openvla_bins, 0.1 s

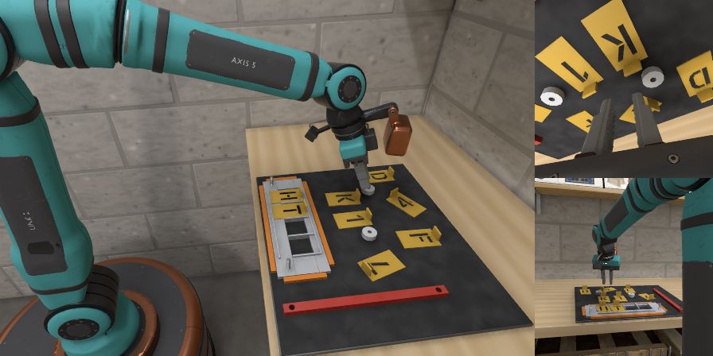R 217 3 695, 38 79 48, 21 -58 78, 21. Camera 507, -3 -80 -60

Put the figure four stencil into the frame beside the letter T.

139 126 130 126 106 112 49
